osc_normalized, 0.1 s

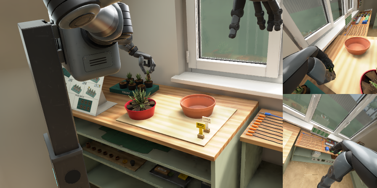R 382 -448 1361, 0 0 -100, 100 0 0, 96, tips 17 -13 122, 29 106 123, 6 107 125, -18 107 121. L 490 422 998, -7 -36 -93, -97 24 -2, 15, tips 17 -29 123, 24 -57 124, 6 -65 124, -13 -42 57. Base. Camera -189 -998 1520, 37 84 -39, 89 -44 -10

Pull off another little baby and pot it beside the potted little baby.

[0.000, 0.000, 0.000, 0.000, 0.000, 0.000, -1.00, 0.000, 0.000, 0.000, 0.000, 0.000, 0.000, 0.000, 0.000, 0.000, 0.000, 0.000, 0.000, -0.010, 0.043, 0.001, -0.008, -0.008, 0.116, 1.00, 0.000, 0.000, 0.000, 0.000, 0.000, 0.000, 0.000, 0.000, 0.000, 0.000, 0.000, 0.000, 0.000, 0.000, 0.000]
